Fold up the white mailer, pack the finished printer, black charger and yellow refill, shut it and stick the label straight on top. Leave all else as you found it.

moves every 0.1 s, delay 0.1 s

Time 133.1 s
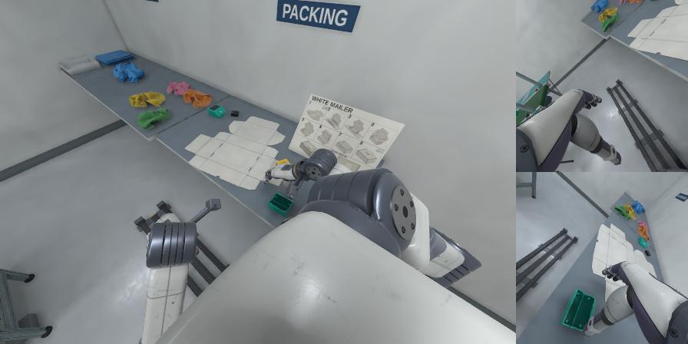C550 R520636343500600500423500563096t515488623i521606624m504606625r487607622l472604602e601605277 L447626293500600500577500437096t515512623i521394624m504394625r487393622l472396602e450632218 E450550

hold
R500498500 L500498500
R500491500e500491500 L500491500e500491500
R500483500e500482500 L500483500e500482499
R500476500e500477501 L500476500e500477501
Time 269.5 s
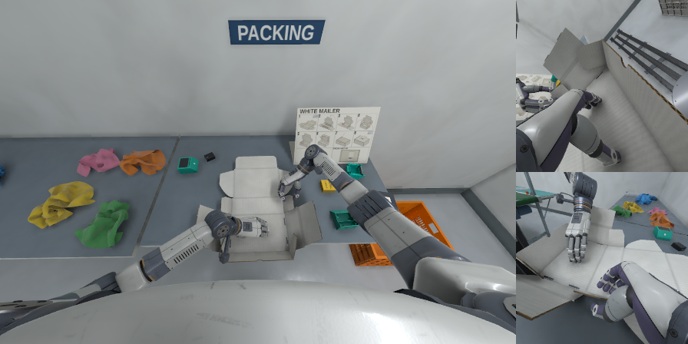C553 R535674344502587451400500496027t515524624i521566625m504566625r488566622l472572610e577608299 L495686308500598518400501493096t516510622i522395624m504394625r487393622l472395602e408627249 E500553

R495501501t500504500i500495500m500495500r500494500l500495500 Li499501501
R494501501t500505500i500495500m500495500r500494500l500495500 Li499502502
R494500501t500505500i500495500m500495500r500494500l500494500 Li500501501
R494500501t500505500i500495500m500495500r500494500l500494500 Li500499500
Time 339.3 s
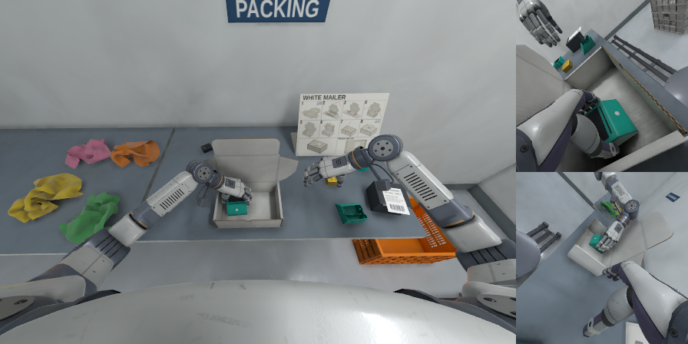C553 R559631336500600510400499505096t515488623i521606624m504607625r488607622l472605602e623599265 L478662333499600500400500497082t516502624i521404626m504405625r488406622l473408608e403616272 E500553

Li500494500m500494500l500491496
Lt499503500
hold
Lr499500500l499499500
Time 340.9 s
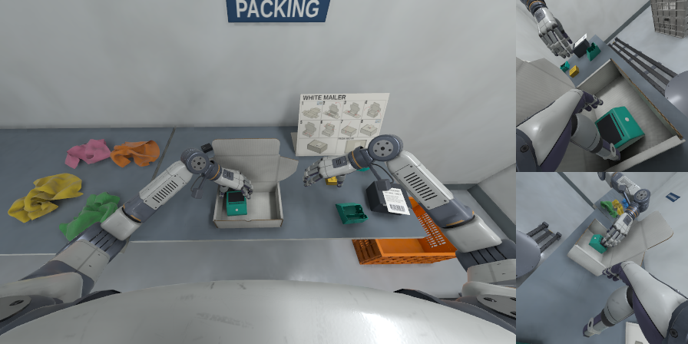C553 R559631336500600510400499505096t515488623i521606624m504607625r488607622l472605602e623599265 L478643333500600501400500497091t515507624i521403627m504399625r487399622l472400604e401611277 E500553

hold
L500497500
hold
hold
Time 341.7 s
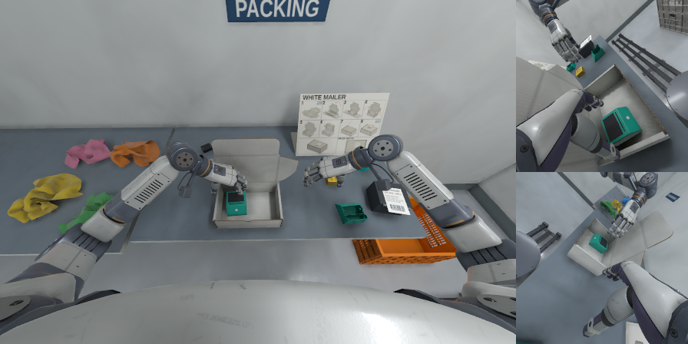C553 R559631336500600510400499505096t515488623i521606624m504607625r488607622l472605602e623599265 L469636328497600507401498487090t515507624i521404627m504399625r487399622l472400604e391608269 E500553

L454493476506485503500e458478453
L453499479505485502500e460473450
L451501488504486500500
L449501499505487497500
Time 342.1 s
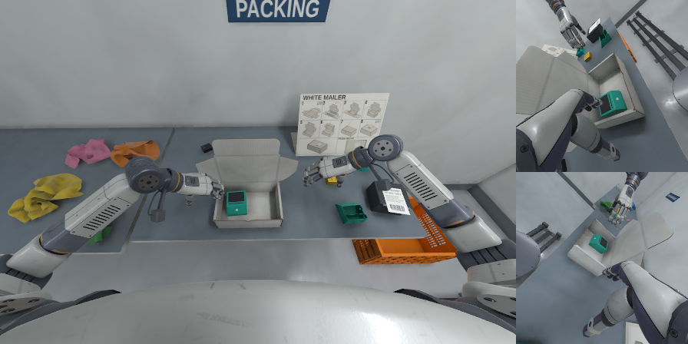C553 R559631336500600510400499505096t515488623i521606624m504607625r488607622l472605602e623599265 L450634320492599514406497466090t515507624i521404627m504399625r487399622l472400604e375597249 E500553

L451497512506488496500
L453494523508488495500
L456494530507487496500
L459497532506487499500
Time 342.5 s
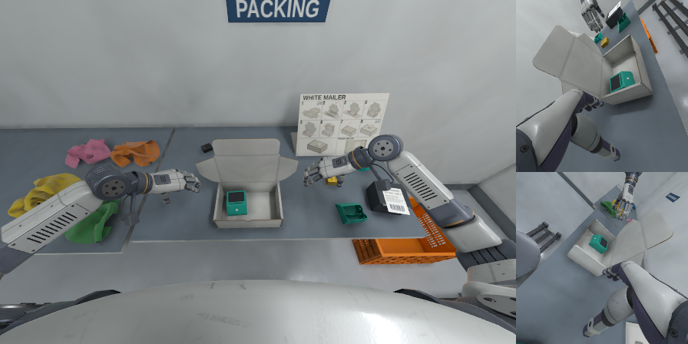C553 R559631336500600510400499505096t515488623i521606624m504607625r488607622l472605602e623599265 L430632328495597522414507450090t515507624i521404627m504399625r487399622l472400604e366583239 E500553

L459501532504485502500
L459505531502483504500
L460508528500483505500
L462511526499483506500
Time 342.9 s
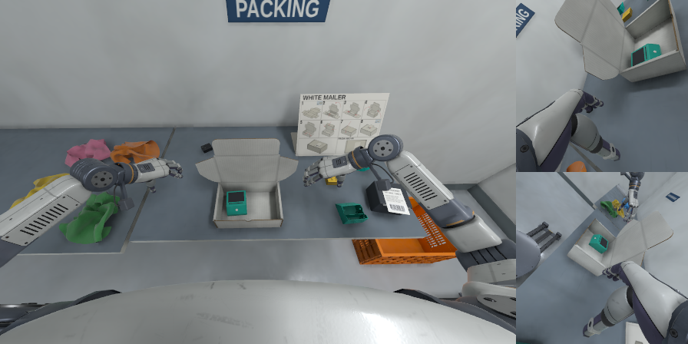C553 R559631336500600510400499505096t515488623i521606624m504607625r488607622l472605602e623599265 L410634342484596522429505430090t515507624i521404627m504399625r487399622l472400604e367584240 E500553

L467513523499484506500
L473513519499487506500
L484508511499492504500
L494503503
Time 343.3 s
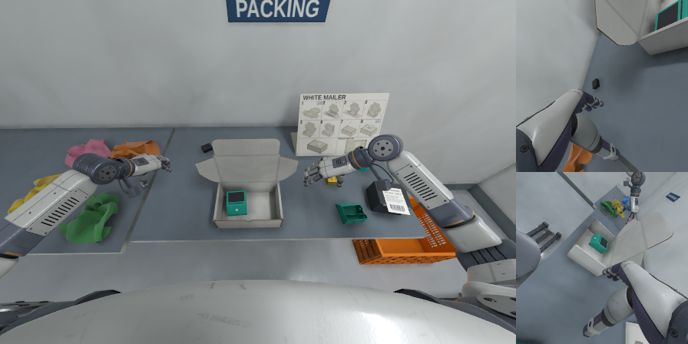C553 R559631336500600510400499505096t515488623i521606624m504607625r488607622l472605602e623599265 L400638348476595518441500419090t515507624i521404627m504399625r487399622l472400604e370590244 E500553

hold
hold
hold
B500502496
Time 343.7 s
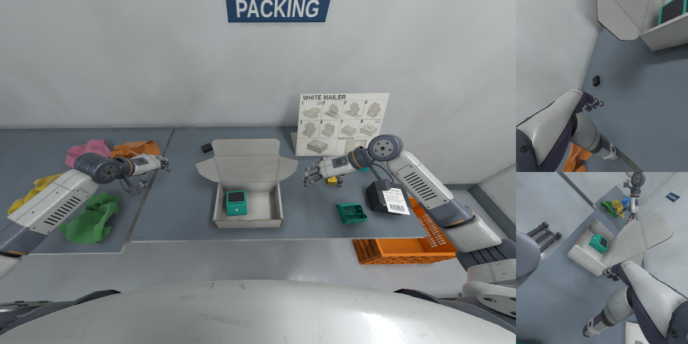C553 R559631336500600510400499505096t515488623i521606624m504607625r488607622l472605602e623599265 L400638348475595518441500419090t515507624i521404627m504399625r487399622l472400604e370590244 E500553

B500508483
L500500500 B500515465
B499522450
B498526441
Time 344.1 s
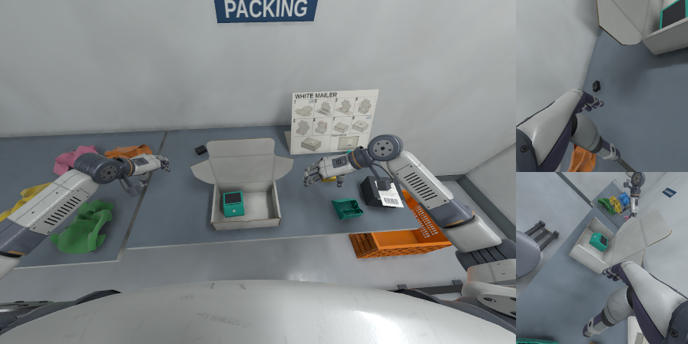C553 R559631336500600510400499505096t515488623i521606624m504607625r488607622l472605602e623599265 L400638348475595518441499419090t515507624i521404627m504399625r487399622l472400604e369590244 E500553

B498527438
B496525441
B495521452
B497514466
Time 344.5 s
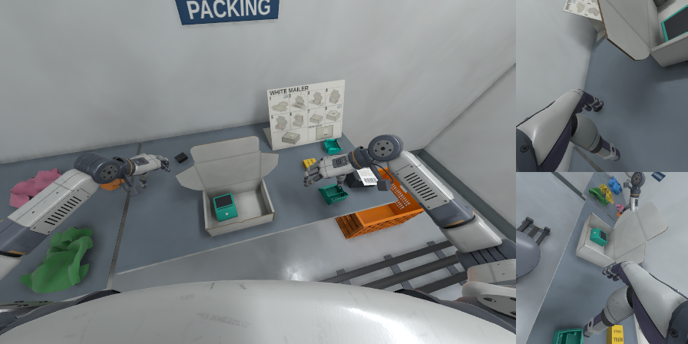C553 R559631336500599510400499505096t515488623i521606624m504607625r488607622l472605602e624599265 L400639348475595517441499419090t515507624i521404627m504399625r487399622l472400604e370590244 E500553

B498506484
hold
hold
hold
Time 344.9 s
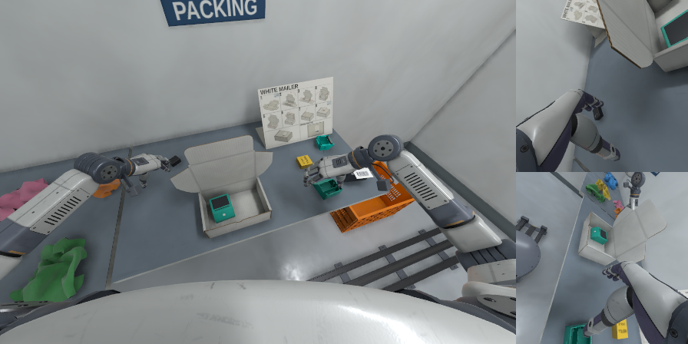C553 R559631336500600510400499505096t515488623i521606624m504607625r488607622l472605602e623599265 L400638348475595518441499419090t515507624i521404627m504399625r487399622l472400604e370590244 E500553

hold
hold
L498506513
L497511528
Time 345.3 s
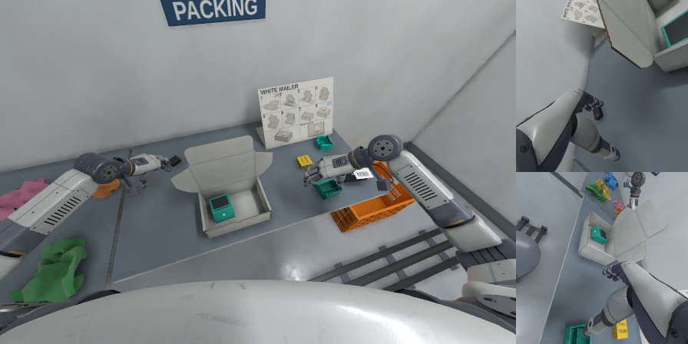C553 R559631336500599510400499505096t515488623i521606624m504607625r488607622l472605602e623599265 L400640351475595518441500419090t515507624i521404627m504399625r487399622l472400604e371591246 E500553

L496516541
L495519547
L495520549
L495519548
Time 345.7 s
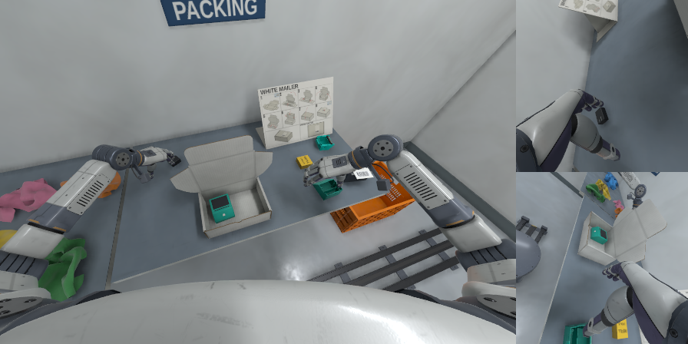C553 R559631336500600510400499505096t515488623i521606624m504607625r488607622l472605602e623599265 L398647368475595517441499419090t515507624i521404627m504399625r487399622l472400604e380600261 E500553

L495518548
L494519547
L495517543
L496515535
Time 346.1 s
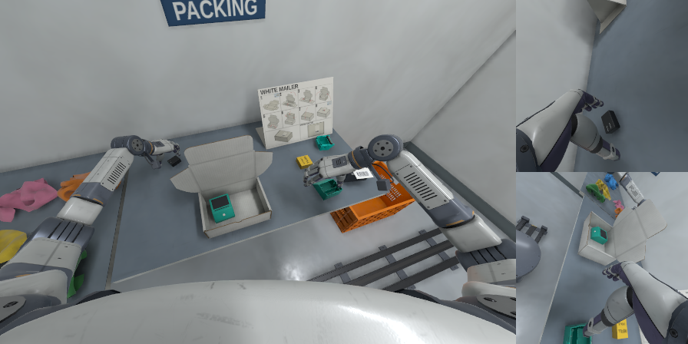C553 R559631336500600510400499505096t515488623i521606624m504607625r488607622l472605602e623599265 L395654387476595517441499419090t515507624i521404627m504399625r487399622l472400604e392602279 E500553

R500500499 L497508520
L499503506
hold
L500500499501500500500
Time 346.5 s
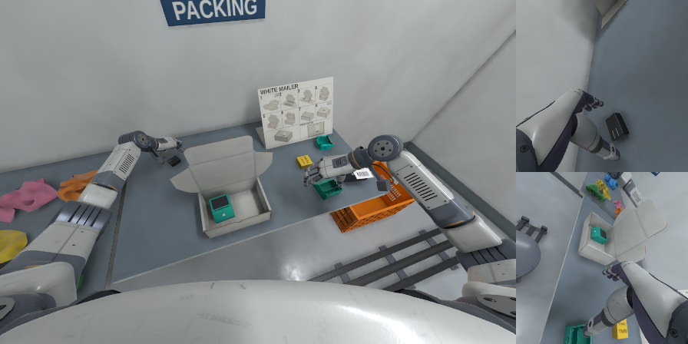C553 R559631336500600510400499505096t515488623i521606624m504607625r488607622l472605602e623599265 L395656392475595518441500419090t515507624i521404627m504399625r487399622l472400604e396601285 E500553

hold
hold
hold
L497511499500502500500t500495500i500496498m500505500r500505500l500502501
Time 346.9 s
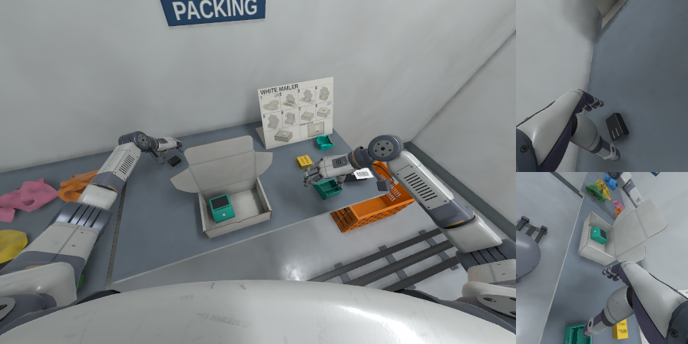C553 R559631336500600510400499505096t515488623i521606624m504607625r488607622l472605602e623599265 L395656392475595518441500419090t515507624i521404627m504399625r487399622l472400604e396601285 E500553

L495521499500503500500i500496498
L496527500i500496498r500505500
L497524502t500496500i500496498m500505500r500505500l500501501
L499515502t500496500i500496498m500505500r500505500l500501501
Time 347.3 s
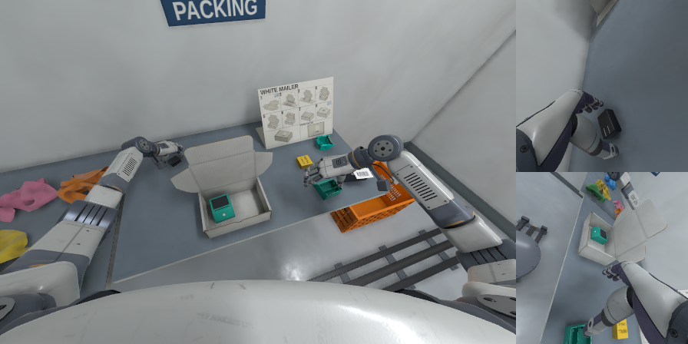C553 R559631336500600510400499505096t515488623i521606624m504607625r488607622l472605602e624599265 L393666392476595519439500421082t515502625i521404627m504405625r487405622l472401605e400602287 E500553

L499505501t500496500i500496498m500505500r500505500l500502501
Lt500496500i500492498m500505500r500505500l500504502
Lt500496500m500505500r500505500
Lt500496500m500505500r500505500l500504502
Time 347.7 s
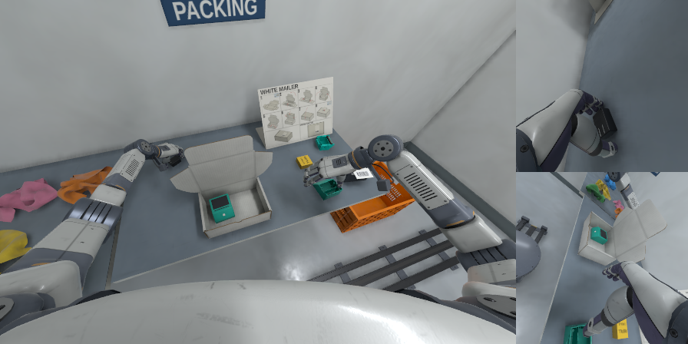C553 R559631336500600510400499505096t515488623i521606624m504607625r488607622l472605602e623599265 L393667392476595519439500421076t515496625i521398625m504412625r487413622l472405607e401602288 E500553

Lt500496500i500497499m500505500r500505500l500504502
Lt500496500m500505500r500505500l500504502
Lt500496500m500505500r500505500l500504501
Lt500496500m500505500r500505500l500505501
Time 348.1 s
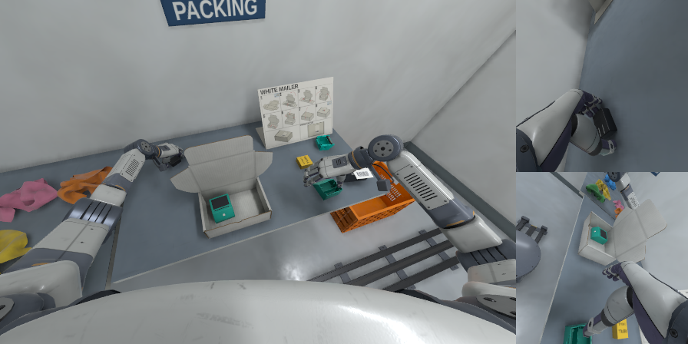C553 R559631336500600510400499505096t515488623i521606624m504607625r488607622l472605602e623599265 L393667392476595519439500421068t515491625i521397625m504418626r487419622l472411609e401602288 E500553

Lt500497500m500505500r500505500l500505500
Lt500497500m500505500r500505500l500505500
Lt500497500m500505500r500505500l500504500
Lt500497500m500505500r500505500l500505500
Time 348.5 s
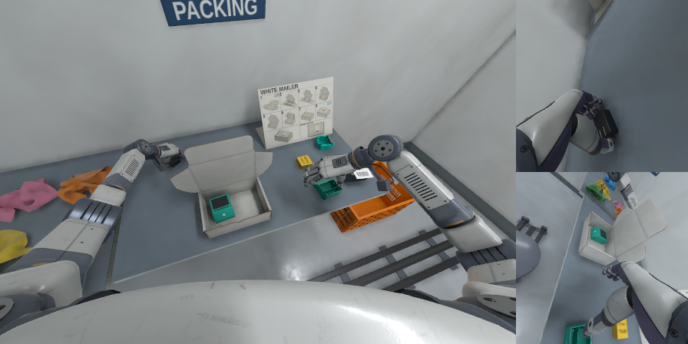C553 R559631336500600510400499505096t515488623i521606624m504607625r488607622l472605602e623599265 L393667392476595519439500421063t515489625i521398625m504423626r487424622l472417609e401602288 E500553

Lt500501500m500502500r500505500l500505500
Lt500496499i500501500m500501499r500490500l500495500
L500499500t500490499i500504501m500501499r500488500
L500492500t500486499i500505502m500502499r500490500
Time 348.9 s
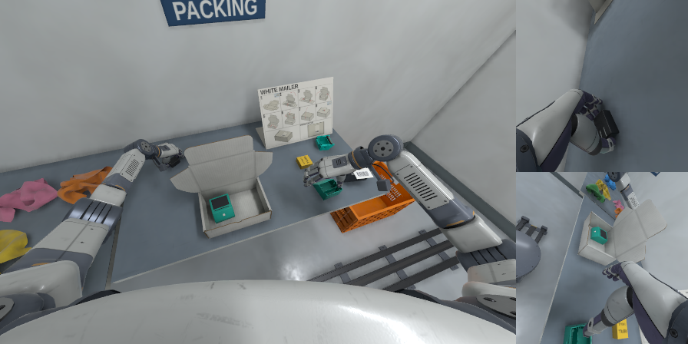C553 R559631336500600510400499505096t515488623i521606624m504607625r488607622l472605602e623599265 L393667392476595519439500421059t516487624i521402626m504423625r487418622l472414610e401602288 E500553

L500483500t500489499m500504499
L500479500i500502500m500508498r500502500l500502500
L499480500t499492499i500502500m500511498r500502500l500503500
L500487500
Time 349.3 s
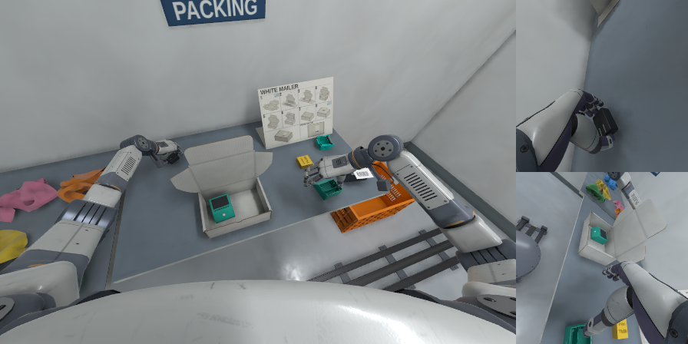C553 R559631336500600510400499505096t515488623i521606624m504607625r488607622l472605602e623599265 L393659392476595519439500421055t516484624i521406627m503422626r487417622l473416609e398601286 E500553

Li500501500r500502500
Lt499491499m501510498
hold
Lt498490499r500502500
L505491498500501500500t499486498i500503501m501511498r500502500
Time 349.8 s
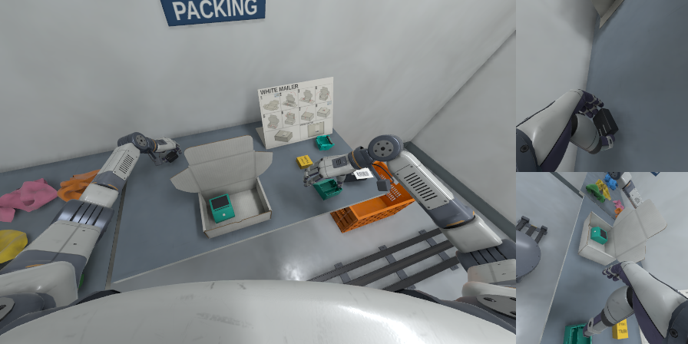C553 R559631336500600510400499505096t515488623i521606624m504607625r488607622l472605602e623599265 L393659392476595519439500421054t516484624i521406627m504422626r487418622l473416609e397601286 E500553

L514476494499501501500t499485498
L522463490499502502500t499484497i500504500m501512497l500501500
L528457487498502502500m501513497
L530455486498502502500
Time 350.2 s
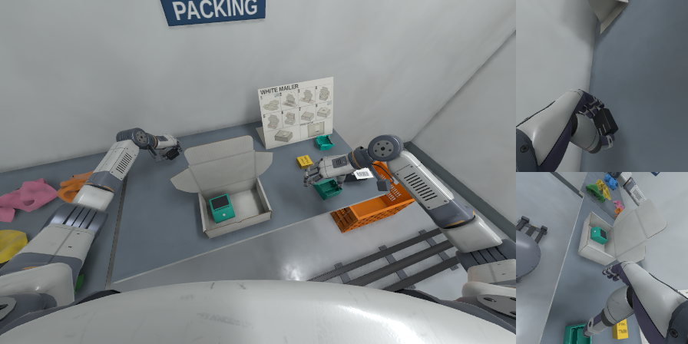C553 R559631336500600510400499505096t515488623i521606624m504607625r488607622l472605602e624599265 L399648389474595518437498422051t516482624i521411628m504421626r487420622l473417609e392600282 E500553

L530456486498502501500
L531457485497502501500
L533457484497502501500
L534458483498503502500t498487498m500514496
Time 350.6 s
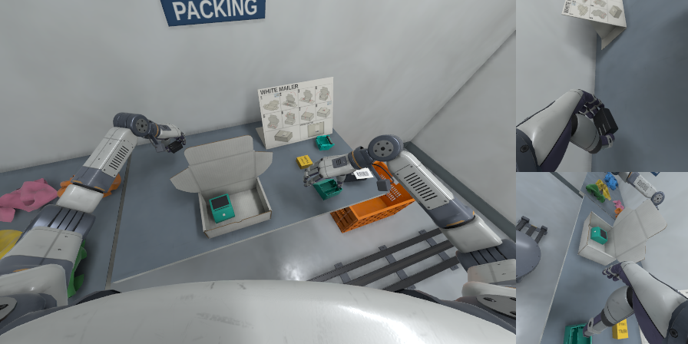C553 R559631336500600510400499505096t515488623i521606624m504607625r488607622l472605602e624599265 L414627382472595516435494424051t516482624i521411627m504421626r487420622l473417609e389596281 E500553

L534460482498503502500
L534461482497503502500
L535461480497503501500
L534461479498504501500
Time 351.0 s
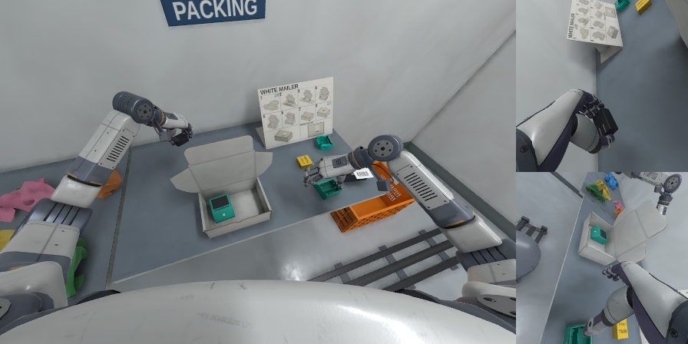C553 R559631336500600510400499505096t515488623i521606624m504607625r488607622l472605602e623599265 L427612376470594514432490427051t516483624i521411627m503422626r487420622l473417609e390593285 E500553

L534461478499504501500
L533461476499505501500
L531461474498505500500
L526462471499506500500
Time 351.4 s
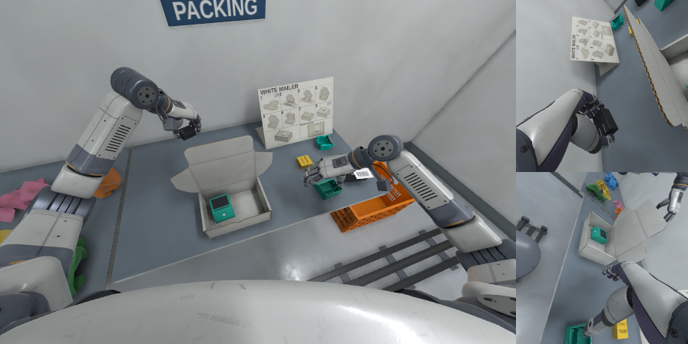C553 R559631336500600510400499505096t515488623i521606624m504607625r488607622l472605602e623599265 L441596366470594515428488432051t516483624i521411627m503422626r487420622l473417609e392588291 E500553

L523462467500507499500
L517466461502508497500
L512470455503510495500e488493493
L511481451503511494500t497485497i500501500m501515496r500502500l500501500e477491483
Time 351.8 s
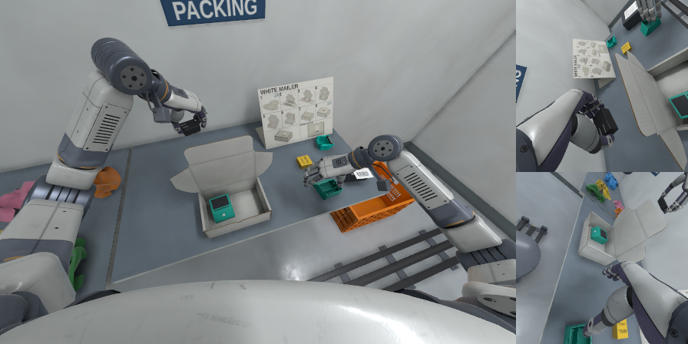C553 R559631336500600510400499505096t515488623i521606624m504607625r488607622l472605602e623599265 L450580349475595521419492441051t516483624i521411627m503422626r487420622l473417609e391585292 E500553

L513494449503511493500e475497476
L522507454502509493500
L532516464500507494500r500500499
L541524475498506496500
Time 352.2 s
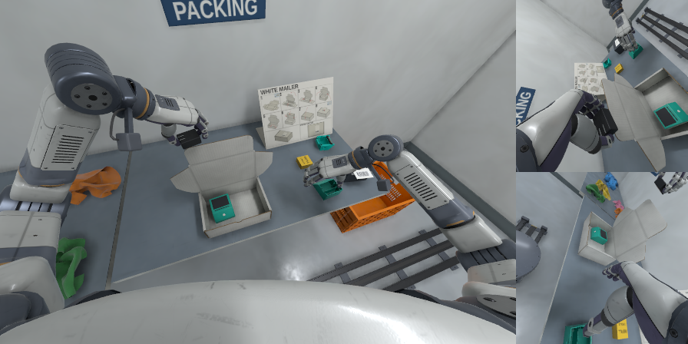C553 R559631336500600510400499505096t515488623i521606624m504607625r488607622l472605602e624599265 L460581331487595527412501452051t515483624i521412627m503422626r487421622l473418609e386586286 E500553

L545528486497505497500
L544533494497504499500
L539537500498504500500t499484497r500502500
L532543506499504500500
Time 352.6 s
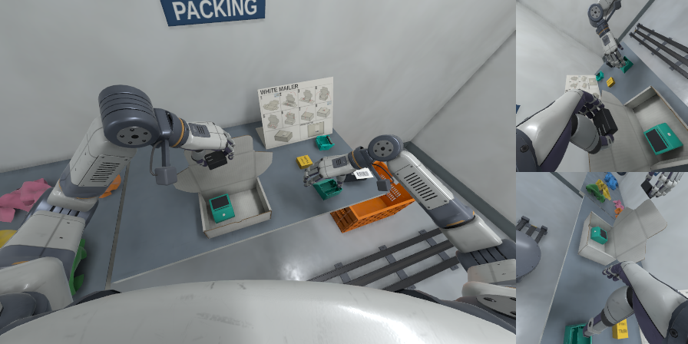C553 R559631336500600510400499505096t515488623i521606624m504607625r488607622l472605602e623599265 L476592327490596525410501457051t514483624i521412627m503422626r487420621l473418609e396595290 E500553

L524547511500504500500
L516550515501504501500
L509552518502504501500r500500501
L504553517502504501500
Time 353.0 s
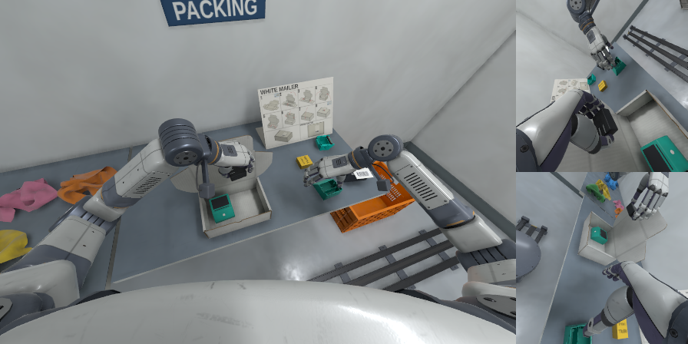C553 R559631336500600510400499505096t515488623i521606624m504607625r488607622l472605602e623599265 L485612332490596525407500463051t515483624i521412627m503422626r487421621l473418609e400604285 E500553

L501554515502503501500
L499552513502502501500
L498548511502502500500
L498535508502502500500
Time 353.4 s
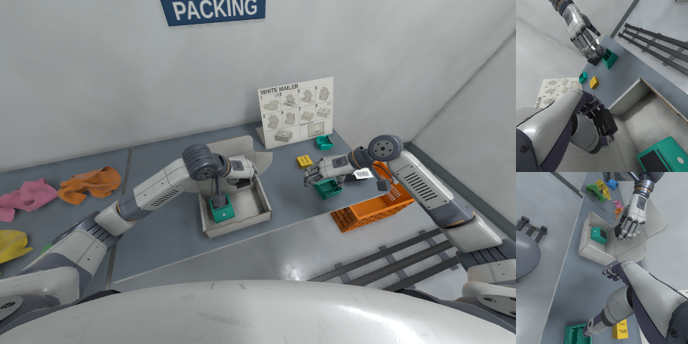C553 R559631336500600510400499505096t515488623i521606624m504607625r488607622l472605602e623599265 L486634338490596528406499466051t515483624i521412627m503422626r487421622l473418609e400610278 E500553

L498517504
hold
hold
hold
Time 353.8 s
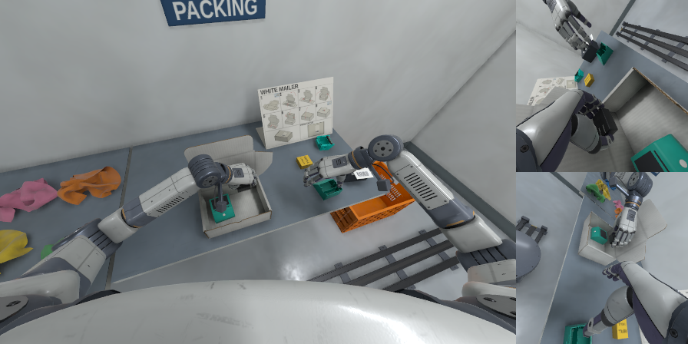C553 R559631336500600510400499505096t515488623i521606624m504607625r488607622l472605602e623599265 L486641340490595529405500468051t515483624i521412627m503422626r487421622l473418609e400611277 E500553

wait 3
L501499501
hold
L500500500
hold
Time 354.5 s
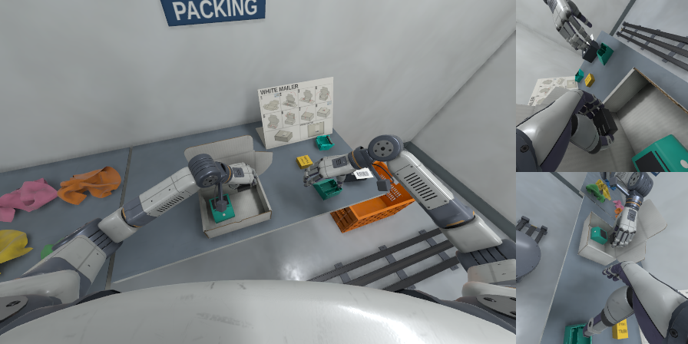C553 R559631336500600510400499505096t515488623i521606624m504607625r488607622l472605602e623599265 L486640340490595529405500468051t515483624i521412627m503422626r487421622l473418609e400611277 E500553

hold
L500515499
L499530498
L499540498
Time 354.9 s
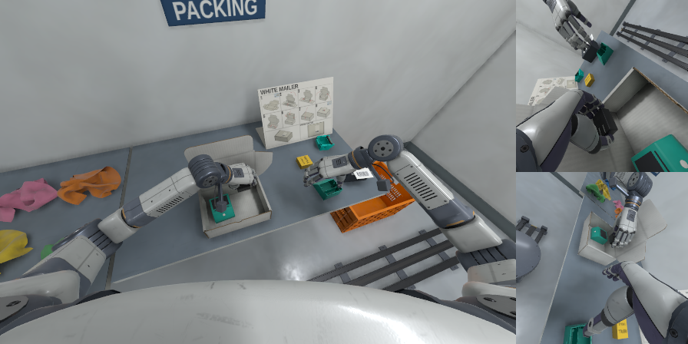C553 R559631336500600510400499505096t515488623i521606624m504607625r488607622l472605602e623599265 L486645339490595529405500468051t515483624i521412627m503422626r487421622l473418609e400612275 E500553

L500542499
L500538499
L500531499
L500522500
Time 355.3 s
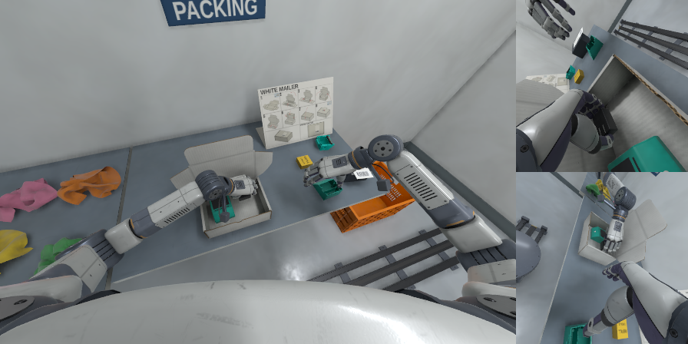C553 R559631336500600510400499505096t515488623i521606624m504607625r488607622l472605602e623599265 L485661339490595529405500468051t515483624i521412627m503422626r487421622l473418609e402616270 E500553

L500515500t500485498m501516496r500500499
L500508500
L500503500
hold
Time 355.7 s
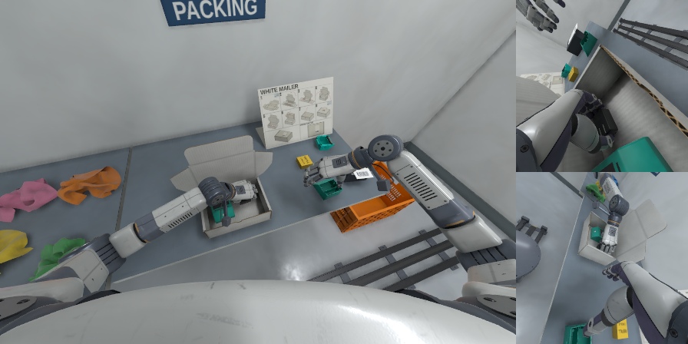C553 R559631336500600510400499505096t515488623i521606624m504607625r488607622l472605602e623599265 L486666339490595529405500468051t515483624i521412627m504422626r487421621l473418609e402617269 E500553

hold
Rt500502501i500498501m500498500r500498500l500499501 Lt499488498m501511497r500501500
Lt500496499m500504499
Lt500501500i500499500m500499500r500499500l500499500
Lt500503500i500496500m500497500r500496500l500497500
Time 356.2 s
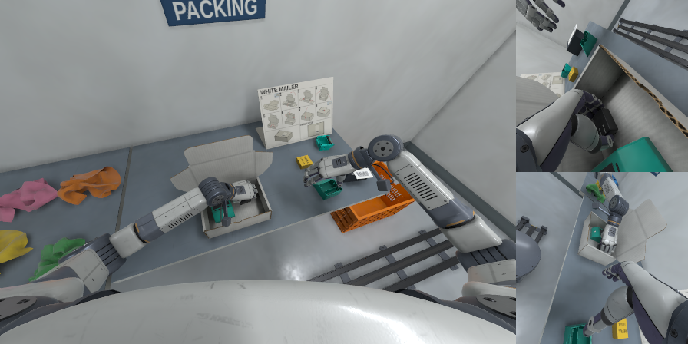C553 R559631336500600510400499505096t515489623i521604625m504605625r488605622l472603603e623599265 L485666339490595529405500468053t516484624i521412627m504421626r487421621l473418609e402617269 E500553

Lt500503500i500499500m500497500
Li500503500l500497500
Lt500506500i500505499m500495500r500496500l500497500
Lm500495499l500498500
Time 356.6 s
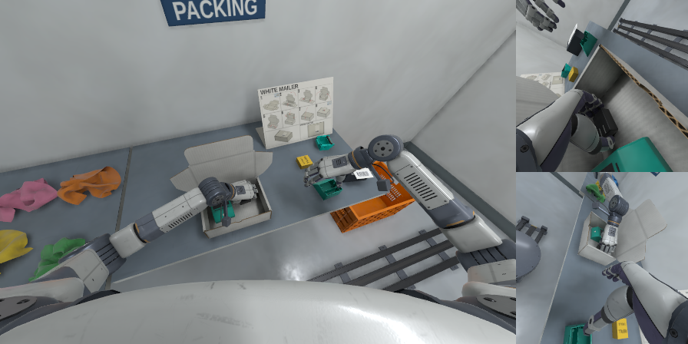C553 R559631336500600510400499505096t515490624i521604625m504605625r488605622l472603603e623599265 L485666339490595529405500468057t516487624i521412627m504418626r487417621l473414609e402617269 E500553

R500501502500501500500 Li500502498l500499500
R500505511500507500500 Li500501499l500499500
R499509522499513501500
R499511529498516501500
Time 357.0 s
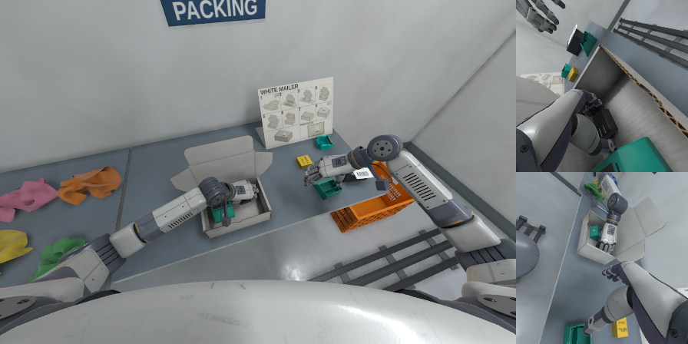C553 R559633340500600509401499515096t515490624i521604625m504605625r488605622l472603603e622600266 L485666339490595529405500468062t515492624i521415625m504414625r487414621l473411609e402617269 E500553

R499512531499518501500 L500497500m500501500
R500513531499518501500 L500484500i500499500
R499513531499518501500 L500469500
R499512531499519500500 L500456500
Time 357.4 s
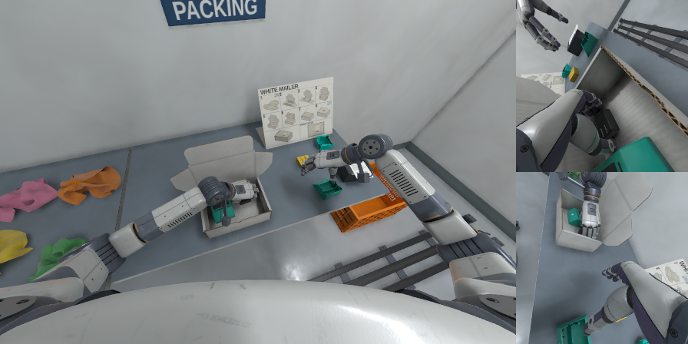C553 R558637351500600507407498536096t515490624i521604625m504605625r488605622l472603603e616604271 L486662339490595529405500468062t515492624i521415626m504414625r487414621l473411609e401615270 E500553

R499513531499519500500 L499449500
R499512531500518501500 L495449497499499499500
R499513531500518501500 L489454491498499498500
R499512531499518500500 L476466481496498496500
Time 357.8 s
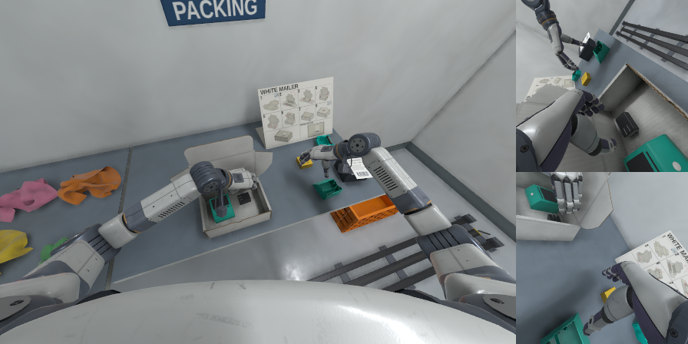C553 R558643366501600504422498563096t515490624i521604625m504605625r488605622l472603603e609607277 L483639337491595528406501467062t515492624i521414625m504414625r487414621l473411609e397610274 E500553

R499512531499519500500 L465478472494498494500
R499512531499519501500 L457488469493497493500
R499512531499518501500 L455491470493497494500e456470459
R499512531499518500500 L454493471493497495500e458463458
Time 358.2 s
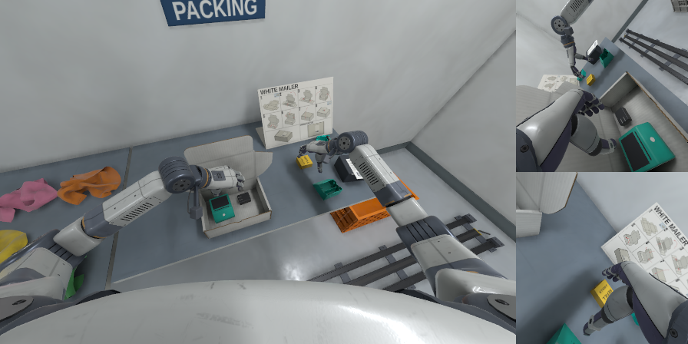C553 R558648378501600502439499579096t515490624i521604625m504605625r488605622l472603603e601609284 L470633326498598521407506463062t515492624i521414625m504414625r487414621l473411609e380599261 E500553

R499513531500518500500 L454495473493497495500
R499513530500518500500 L456497476493497496500
R500511526499516500500 L462498480494497497500
R500507516500510500500 L477499488
